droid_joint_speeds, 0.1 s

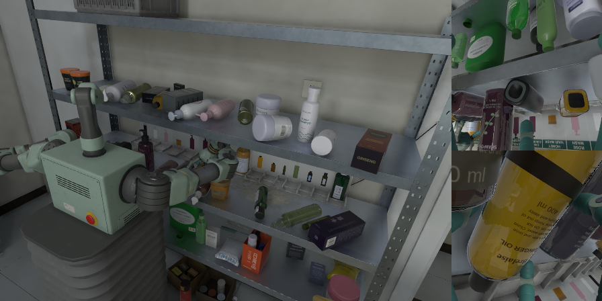R joints 79 15 -77 54 133 -95 -26, 609 -15 1014, -12 49 -86, 2 87 50, 101, tips 0 -59 147, 51 29 147, -51 30 146. L joints -47 66 49 139 102 -83 -34, 326 394 1026, 46 -24 -85, 2 96 -27, 142, tips 0 82 147, 71 -41 147, -71 -41 147. Torso joints 454. Base. Camera -484 -699 1766, 81 39 -44, 45 -89 5

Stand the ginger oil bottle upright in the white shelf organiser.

[0.00, 0.00, 0.00, 0.00, 0.00, 0.00, 0.00, 0.36, 0.000, 0.077, 0.000, -0.081, -0.043, 0.001, 0.087, -0.044, 0.001, 0.00, 0.00, 0.00, 0.00, 0.00, 0.00, 0.00, 0.00, 0.000, 0.000, 0.000, 0.000, 0.000, 0.000, 0.000, 0.000, 0.000, 0.000, 0.000, 0.000, 0.00]
